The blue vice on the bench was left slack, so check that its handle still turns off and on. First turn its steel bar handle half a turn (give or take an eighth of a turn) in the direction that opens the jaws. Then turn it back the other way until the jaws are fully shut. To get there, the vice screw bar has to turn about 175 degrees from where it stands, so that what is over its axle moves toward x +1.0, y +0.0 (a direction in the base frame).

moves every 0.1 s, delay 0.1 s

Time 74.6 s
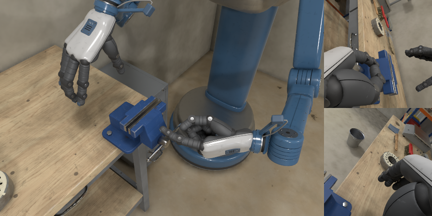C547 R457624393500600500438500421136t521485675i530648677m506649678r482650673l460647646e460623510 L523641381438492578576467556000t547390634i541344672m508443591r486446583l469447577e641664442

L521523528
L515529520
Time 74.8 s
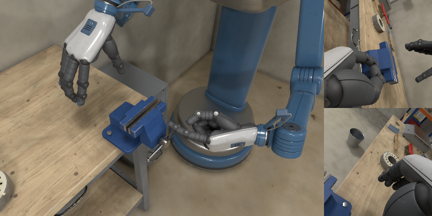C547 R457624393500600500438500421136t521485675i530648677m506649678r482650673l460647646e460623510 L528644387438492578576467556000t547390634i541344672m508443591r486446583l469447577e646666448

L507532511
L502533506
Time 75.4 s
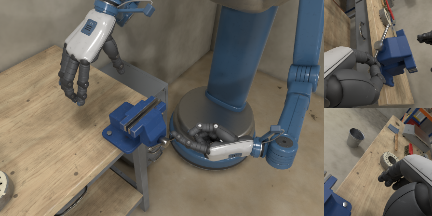C547 R457624393499600500438500421136t521485675i530648677m506649678r482650673l460647646e460623510 L530663389439490579577469556000t547390634i544347673m508443591r486446583l469447577e647669455

L477519475i495495499
L475510472i496494498
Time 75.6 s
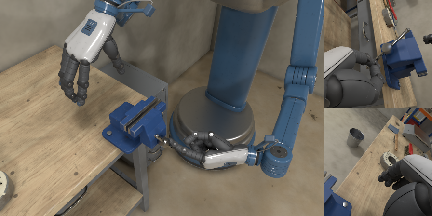C547 R457624393499600500438500421136t521485675i530648677m506649678r482650673l460647646e460623510 L526669385440490579577469555000t547390634i541349675m508443591r486446583l469447577e643669452

L474498472i497495498
L475487472i499495498
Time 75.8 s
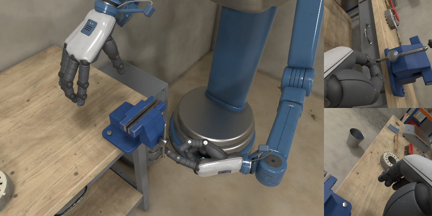C547 R457624393499600500438500421136t521485675i530648677m506649678r482650673l460647646e460623510 L521671379440490579578468555000t547390634i538349675m508443591r486446583l469447577e637667447

L478476476i501494497
L482468480i502492497
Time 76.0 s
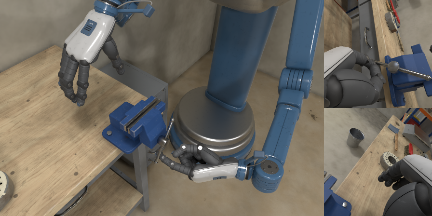C547 R457624393499600500438500421136t521485675i530648677m506649678r482650673l460647646e460624510 L517668374440490579577467554000t547390634i536350675m508443591r486446583l469447577e632664441

L488462487i503491496
L494458494i504491496
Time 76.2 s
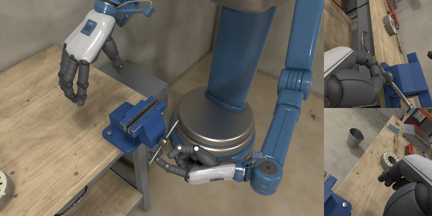C547 R457624393499600500438500421136t521485675i530648677m506649678r482650673l460647646e460623510 L513662370440490579577466554000t547390634i535347673m508443591r486446583l469447577e629661437

L501457503i504492496
L507458510i505495498
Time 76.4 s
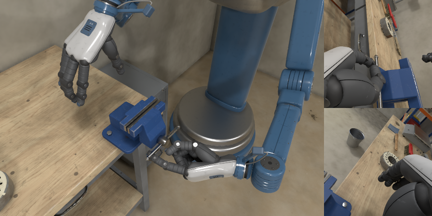C547 R457624393500600500438500421136t521485675i530648677m506649678r482650673l460647646e460623510 L512655369440491579576466554000t547390634i535340670m508443591r486446583l469447577e629660435

L513464517i505498499
L518470523i506499500
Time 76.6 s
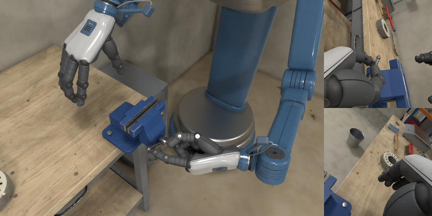C547 R457624393500600501438500421136t521485675i530648677m506649678r482650673l460647646e460624510 L514648371439491579576465555000t547390634i536335668m508443591r486446583l469447577e631660435

L521480528i506502501
L524490532i507506503
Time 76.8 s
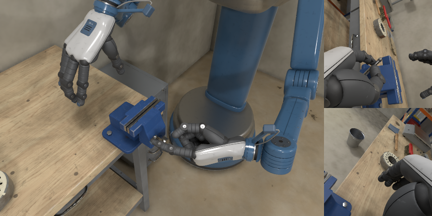C547 R457624393500600500438500421136t521485675i530648677m506649678r482650673l460647646e460623510 L517642376439492578576466556000t547390634i539331666m508443591r486446583l469447577e636662438

L524502533i506508504
L523511531i503512505
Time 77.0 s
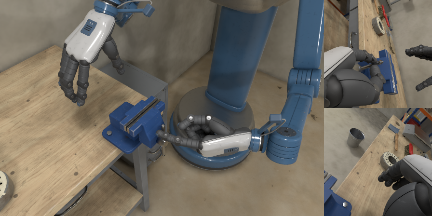C547 R457624393500600500438500421136t521485675i530648677m506649678r482650673l460647646e460623510 L522641382438492578576466556000t547390634i544329665m508443591r486446583l469447577e641664442

L518518526i500513506
L513523520i498514506
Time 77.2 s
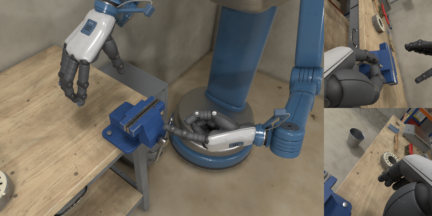C547 R457624393500600500438500421136t521485675i530648677m506649678r482650673l460647646e460623510 L527644387438492578576467556000t547390634i548333667m508443591r486446583l469447577e646666448

L507523514i497513506e499506513
L504521509i496514505
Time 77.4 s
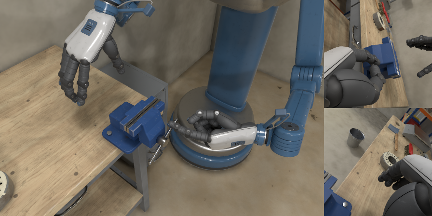C547 R457624393500600500438500421136t521485675i530648677m506649678r482650673l460647646e460623510 L529647390438491578576468556000t547390634i548338669m508443591r486446583l469447577e649668452

L501516505i493512505
L501513503i493508503
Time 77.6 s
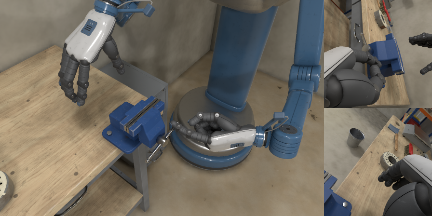C547 R457624393500600500438500421136t521485675i530648677m506649678r482650673l460647646e460624510 L530652392439491578576468556000t547390634i547348673m508443591r486446583l469447577e648669455

L500508503i495504502
Li495502501
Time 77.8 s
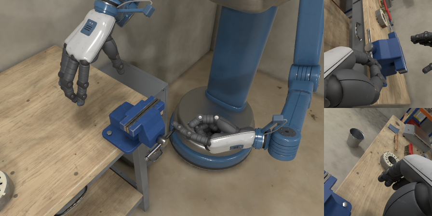C547 R457624393500600500438500421136t521485675i530648677m506649678r482650673l460647646e460624510 L530654392439491579577468556000t547390634i543352675m508443591r486446583l469447577e648669456

hold
Li494501500
Li494500500
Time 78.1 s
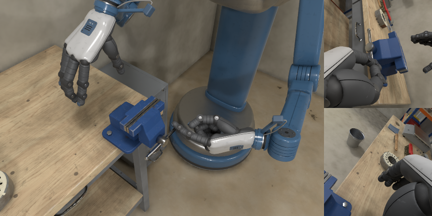C547 R457624393500600500438500421136t521485675i530648677m506649678r482650673l460647646e460623510 L530654392439491579577469556000t547390634i543353675m508443591r486446583l469447577e648670456

L500499501i493498499
L499492500i493496499
L501486496i494495499
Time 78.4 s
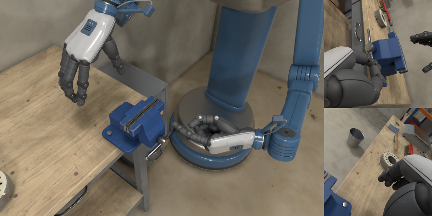C547 R457624393500600500438500421136t521485675i530648677m506649678r482650673l460647646e460624510 L530654392439491579577469556000t547390634i542352675m508443591r486446583l469447577e648670456

L510485488i496494498
L521487479i501494498
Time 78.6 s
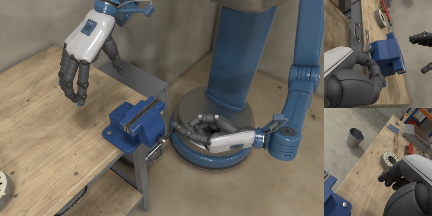C547 R457624393500600500438500421136t521485675i530648677m506649678r482650673l460647646e460624510 L530652391439491579577468555000t547390634i537349674m508443591r486446583l469447577e648669455

L532491472i504496498
L537494469i505498499
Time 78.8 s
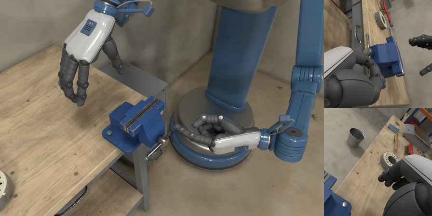C547 R457624393500600500438500421136t521485675i530648677m506649678r482650673l460647646e460624510 L533650387439491579577467555000t547390634i536346673m508443591r486446583l469447577e650668452

L539496469
L536498472
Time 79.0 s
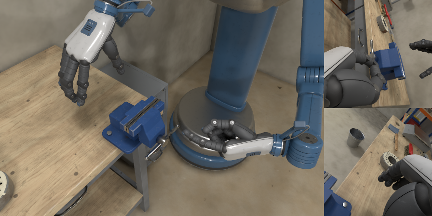C547 R457624393500600500438500421136t521485675i530648677m506649678r482650673l460647646e460624510 L541649381439491579576467555000t547390634i539344672m508443591r486446583l469447577e653665448

L529498478
L521498485
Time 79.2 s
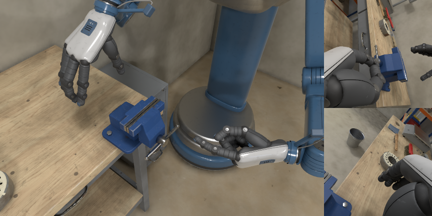C547 R457624393499600500438500421136t521485675i530648677m506649678r482650673l460647646e460624510 L548648374439491579576467555000t547390634i541344672m508443591r486446583l469447577e656663444

L510498493
hold
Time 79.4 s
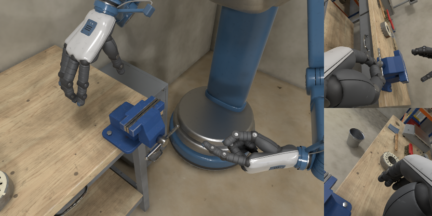C547 R457624393500600500438500421136t521485675i530648677m506649678r482650673l460647646e460624510 L553648371439491579576467555000t547390634i541344672m508443591r486446583l469447577e657662442

hold
hold
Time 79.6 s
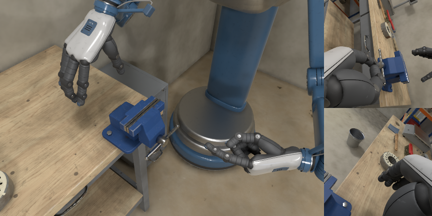C547 R457624393500600500438500421136t521485675i530648677m506649678r482650673l460647646e459624510 L554648370439491579577467555000t547390634i541344672m508443591r486446583l469447577e657661442

hold
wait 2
L500498503
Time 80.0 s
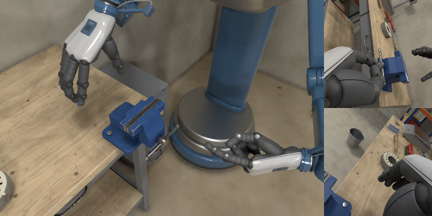C547 R457624393500600500438500421136t521485675i530648677m506649678r482650673l460647646e460624510 L554648370439491579577467555000t547390634i541344672m508443591r486446583l469447577e657661442

hold
hold
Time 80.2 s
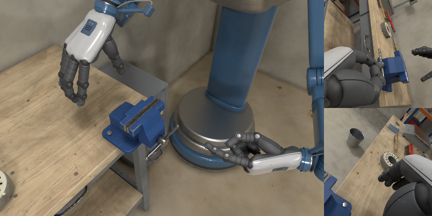C547 R457624393500600500438500421136t521485675i530648677m506649678r482650673l460647646e460624510 L554648370439491579577467555000t547390634i541344672m508443591r486446583l469447577e657661442

L500498501
hold
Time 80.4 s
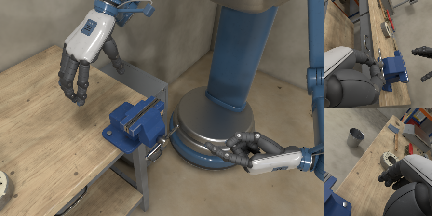C547 R457624393500600500438500421136t521485675i530648677m506649678r482650673l460647646e460624510 L554648370439491579577467555000t547390634i541344672m508443591r486446583l469447577e658661442

hold
hold
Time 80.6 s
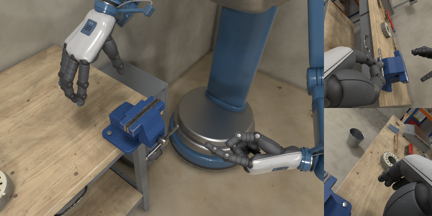C547 R457624393500600500438500421136t521485675i530648677m506649678r482650673l460647646e460624510 L554648370439491579577467555000t547390634i541344672m508443591r486446583l469447577e658661442

hold
hold
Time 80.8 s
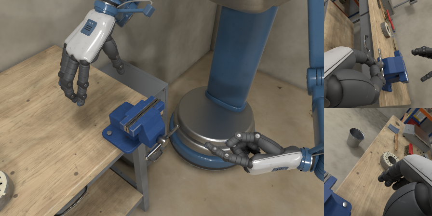C547 R457624393500600500438500421136t521485675i530648677m506649678r482650673l460647646e460624510 L554648370439491579577467555000t547390634i541344672m508443591r486446583l469447577e658661442

hold
hold
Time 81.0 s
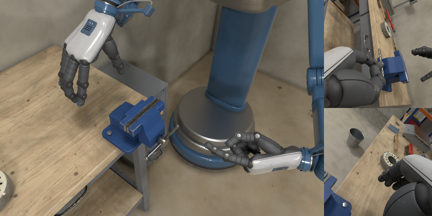C547 R457624393500600500438500421136t521485675i530648677m506649678r482650673l460647646e459624510 L554648370439491579577467555000t547390634i541344672m508443591r486446583l469447577e658661442

done
